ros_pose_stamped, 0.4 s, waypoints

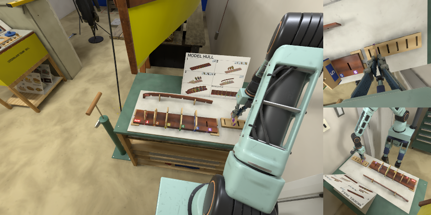R 522 -206 117, 0 0 -100, 1 -100 0, 5. Base. Head 9 52. Camera -5 146 773, 61 10 -78, 15 -99 0
pose: {position: {x: 0.5217, y: -0.2064, z: 0.1165}, orientation: {x: 1.000, y: 0.003, z: 0.002, w: 0.002}}
gripper: {position: 0.0051}
base: {forward: 0.0000, left: 0.0000, turn_left: 0.000}
head: {pan: 0.154, tilt: 0.900}

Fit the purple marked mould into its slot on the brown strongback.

pose: {position: {x: 0.4965, y: -0.1005, z: 0.1331}, orientation: {x: 1.000, y: 0.003, z: -0.001, w: 0.001}}
gripper: {position: 0.0010}
head: {pan: 0.154, tilt: 0.898}
